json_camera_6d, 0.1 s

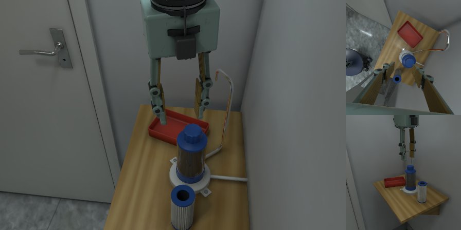R 17 -12 645, 3 71 70, 98 -16 11, 68. Camera 711, 0 -72 -69
{"arm": {"position": [0.017, -0.012, 0.645], "rotation": [-0.187, -0.687, 0.702, 0.982, -0.155, 0.110], "gripper": 0.068}}

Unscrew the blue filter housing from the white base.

{"arm": {"position": [0.029, -0.010, 0.656], "rotation": [0.117, -0.695, 0.709, 0.993, 0.068, -0.098], "gripper": 0.068}}
